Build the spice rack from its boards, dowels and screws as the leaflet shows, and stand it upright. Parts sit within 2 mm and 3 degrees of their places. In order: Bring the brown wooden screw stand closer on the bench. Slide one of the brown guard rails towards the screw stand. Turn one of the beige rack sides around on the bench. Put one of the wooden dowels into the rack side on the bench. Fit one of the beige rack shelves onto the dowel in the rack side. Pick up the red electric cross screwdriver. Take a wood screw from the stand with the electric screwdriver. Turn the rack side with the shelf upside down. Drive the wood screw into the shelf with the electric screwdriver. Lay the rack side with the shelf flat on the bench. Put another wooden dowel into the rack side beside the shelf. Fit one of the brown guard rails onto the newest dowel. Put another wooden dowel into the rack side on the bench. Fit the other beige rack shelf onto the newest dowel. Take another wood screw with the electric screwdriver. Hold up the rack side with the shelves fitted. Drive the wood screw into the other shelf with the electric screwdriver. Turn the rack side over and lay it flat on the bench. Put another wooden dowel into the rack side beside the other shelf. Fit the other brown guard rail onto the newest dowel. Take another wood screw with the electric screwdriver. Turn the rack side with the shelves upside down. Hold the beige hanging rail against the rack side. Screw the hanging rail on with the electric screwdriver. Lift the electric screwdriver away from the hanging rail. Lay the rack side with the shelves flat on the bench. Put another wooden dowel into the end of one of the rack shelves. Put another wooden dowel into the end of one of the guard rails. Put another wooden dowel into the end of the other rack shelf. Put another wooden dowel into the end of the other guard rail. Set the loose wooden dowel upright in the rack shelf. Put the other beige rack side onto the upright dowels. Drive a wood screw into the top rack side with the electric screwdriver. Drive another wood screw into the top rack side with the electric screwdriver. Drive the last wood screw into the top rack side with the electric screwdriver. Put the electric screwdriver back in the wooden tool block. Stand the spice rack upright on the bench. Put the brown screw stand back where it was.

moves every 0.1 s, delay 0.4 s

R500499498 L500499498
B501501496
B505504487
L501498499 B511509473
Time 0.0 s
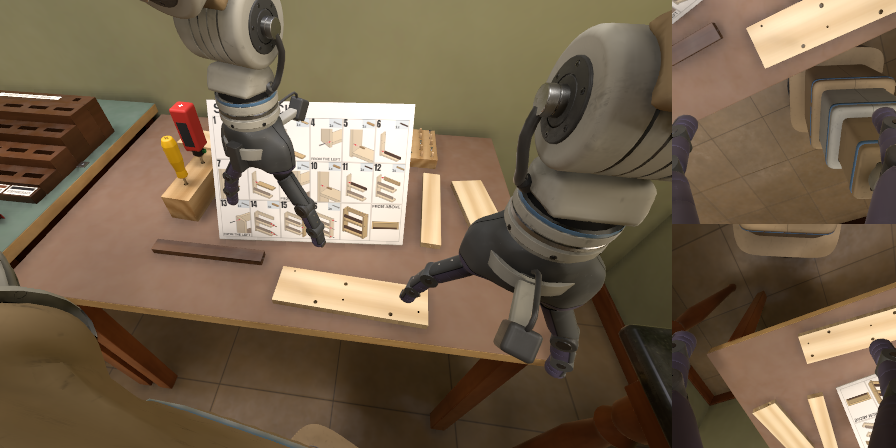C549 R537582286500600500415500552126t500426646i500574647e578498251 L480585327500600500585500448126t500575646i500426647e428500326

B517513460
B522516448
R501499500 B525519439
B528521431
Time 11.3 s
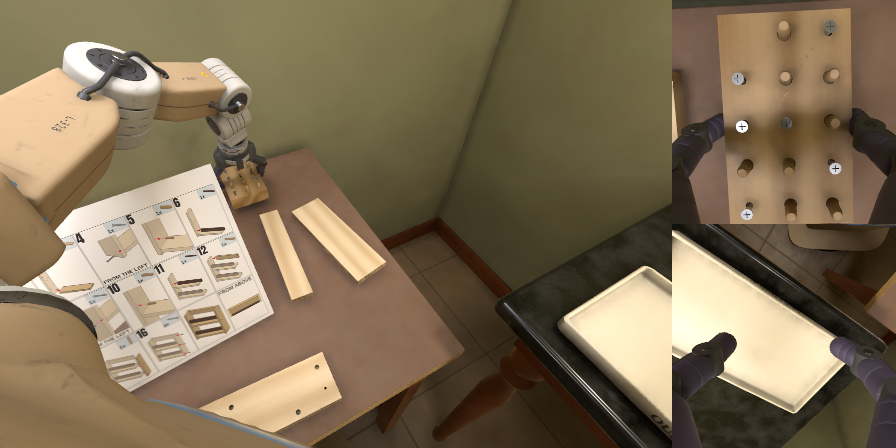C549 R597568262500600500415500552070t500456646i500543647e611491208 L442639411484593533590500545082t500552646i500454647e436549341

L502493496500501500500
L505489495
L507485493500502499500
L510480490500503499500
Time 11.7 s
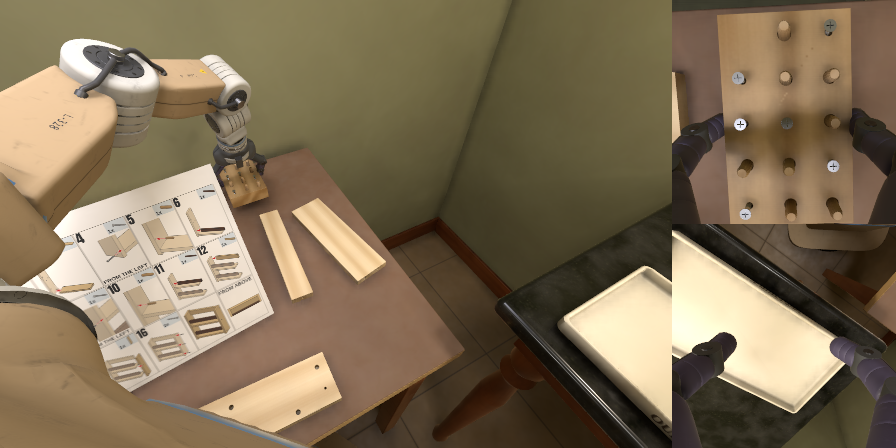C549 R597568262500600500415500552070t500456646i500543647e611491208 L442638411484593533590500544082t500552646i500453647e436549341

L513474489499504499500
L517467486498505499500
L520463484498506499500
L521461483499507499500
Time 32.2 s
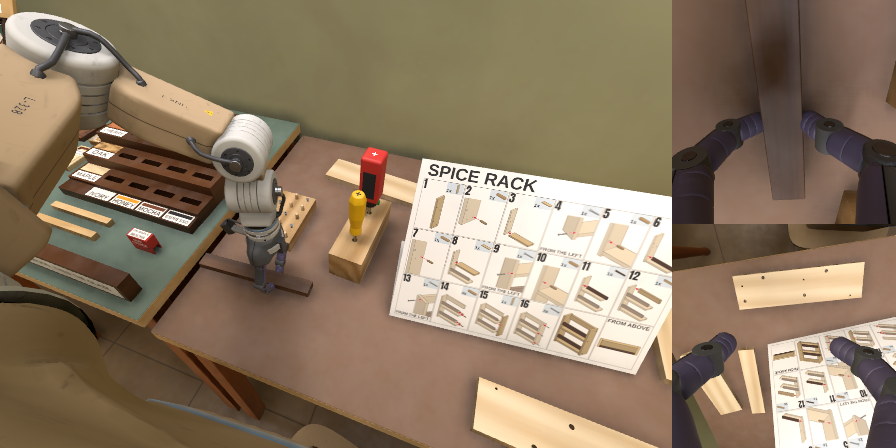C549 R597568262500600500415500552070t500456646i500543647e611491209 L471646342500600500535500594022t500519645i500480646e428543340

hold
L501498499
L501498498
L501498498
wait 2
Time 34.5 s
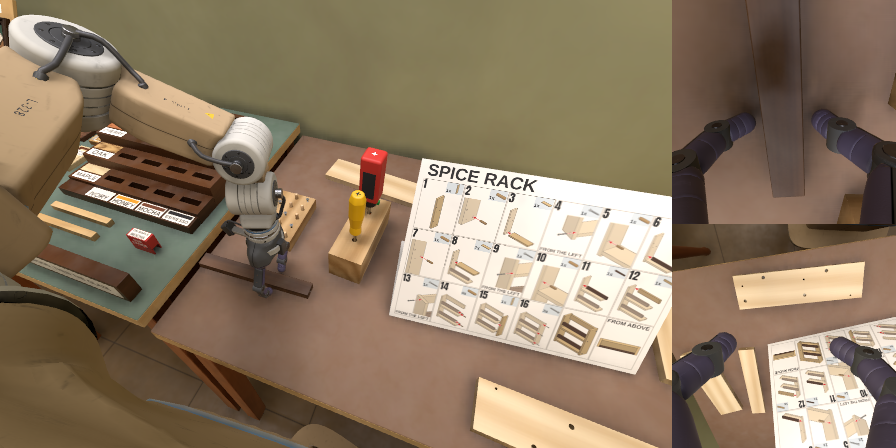C549 R597568262500600500415500552070t500456646i500543647e611491209 L471647342500600500535500594041t500529646i500471647e428543340

R500500498 L539478465
L545490460500499500500
L548497457
L549498457499499500500
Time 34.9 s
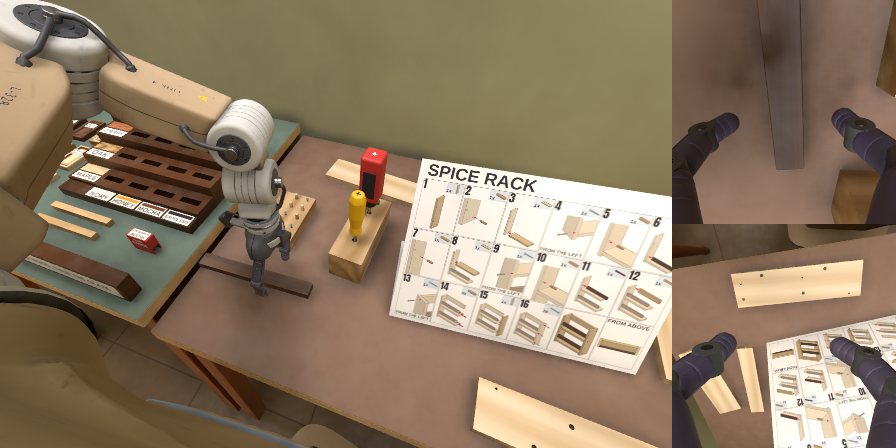C549 R597568264500600500415500552070t500456646i500543647e611491210 L476636338500600501534499594088t500554647i500449647e432537341

L548498457
L547498458
L546497458e557500476
L542497462500499499500
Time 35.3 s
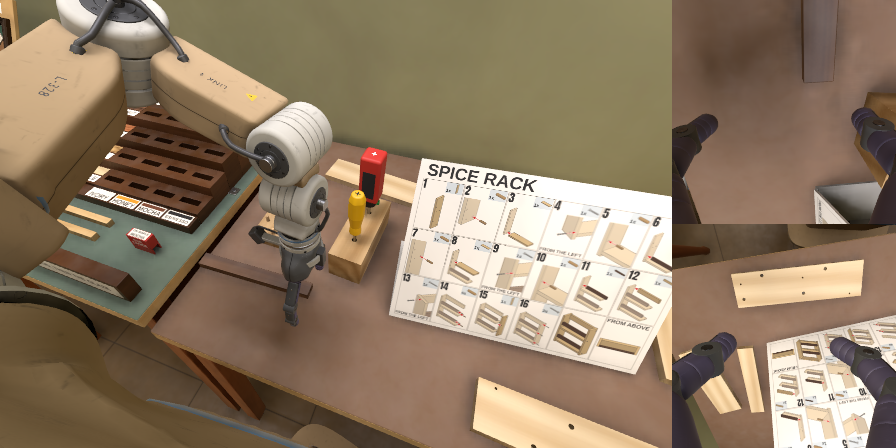C549 R597568264500600500415500552070t500456646i500543647e611491210 L495632322500600501534499594101t500559646i500442647e456537340

L532498471
L522499479e524499484
L511499490e512495492
L502498497e503498497
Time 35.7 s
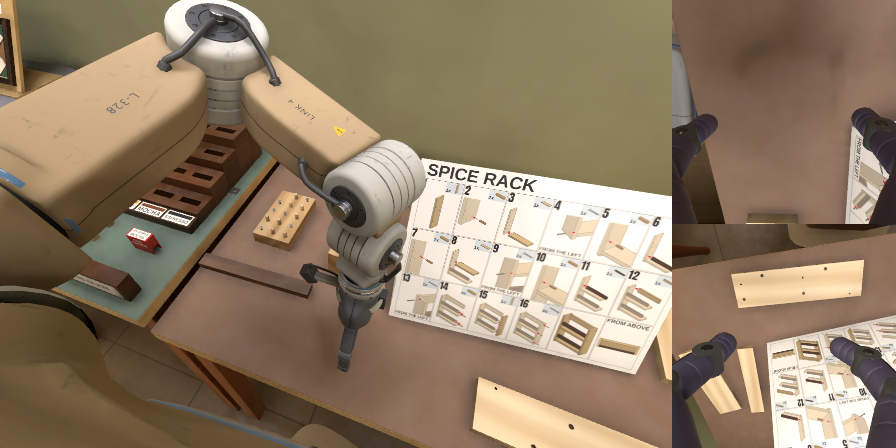C549 R597568264500600500415500552070t500456646i500543647e610491210 L514631304499600501533500594101t500559646i500441647e480537331

hold
hold
hold
hold
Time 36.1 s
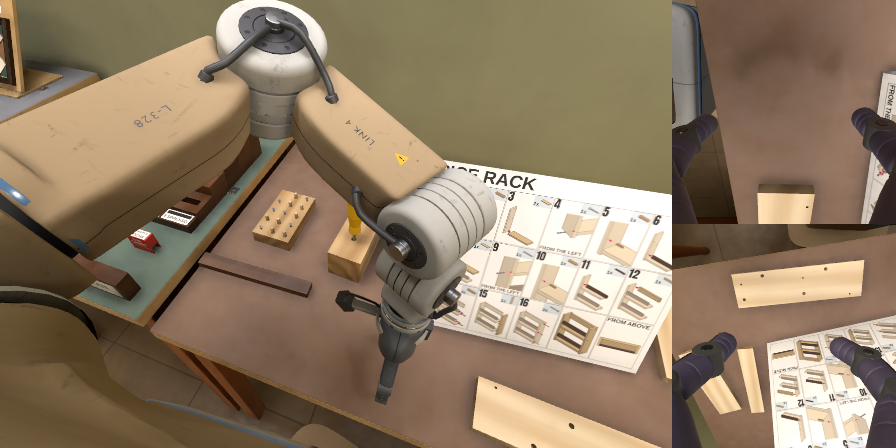C549 R597568264500600500415500552070t500456646i500543647e610491210 L523631297500600500532500595101t500559646i500441647e487537326

R498498500 L498499500
R497498500 L497499501
hold
hold
hold
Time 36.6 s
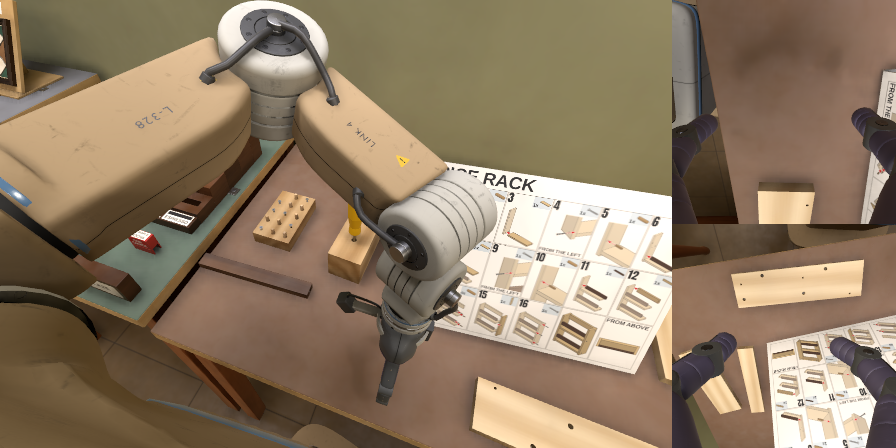C549 R597568264500600500415500552070t500456646i500543647e610491210 L523631297500600500532500595101t500559646i500441647e486537326

hold
B501494499
B504483497
B506470495
L503499498500500501500 B509458493
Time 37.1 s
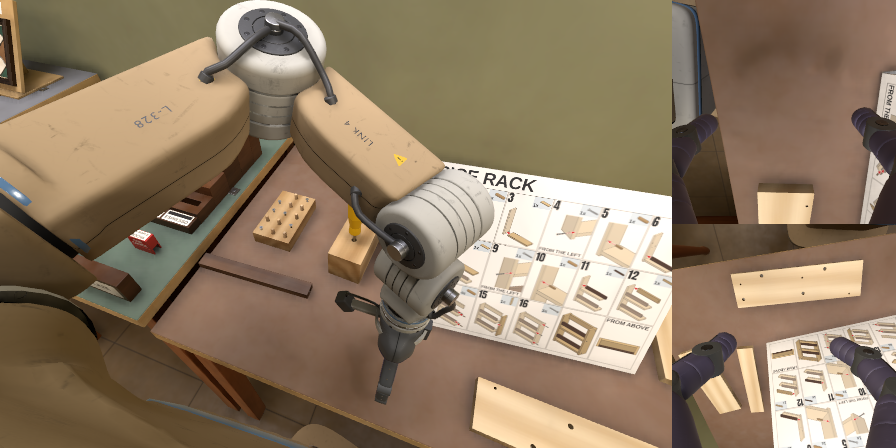C549 R597568264500600500415500552070t500456646i500543647e610491210 L522631297500600500532500595101t500559646i500441647e486537327

B511449492
L501499498 B512443491
B513438489
B513436489
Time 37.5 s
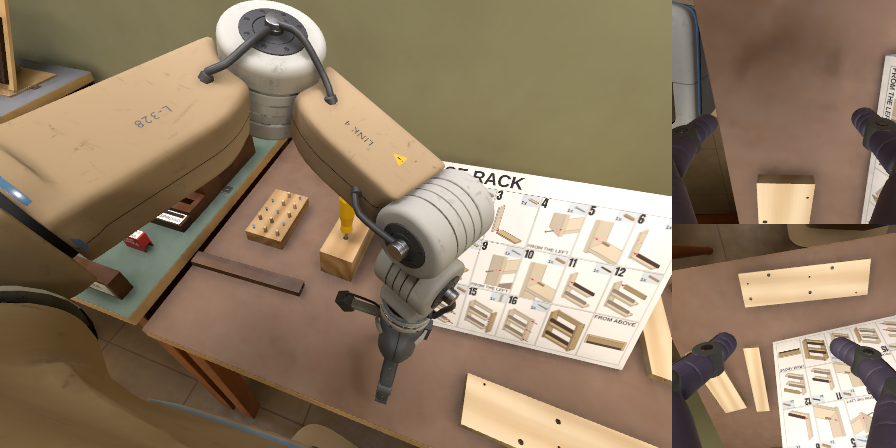C549 R597568264500600500415500552070t500456646i500543647e615491208 L523632297501600500532500595101t500559646i500441647e491537325

B512439489
B512443490
B511447491
B509457493
